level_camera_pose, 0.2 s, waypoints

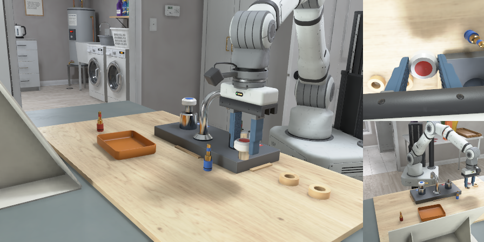R 134 220 661, 1 100 1, -60 0 80, 41. Camera 1117, 1 26 97, 100 -3 0
R533555415501600501440500580041

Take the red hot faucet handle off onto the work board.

R533564408501600500441500580031
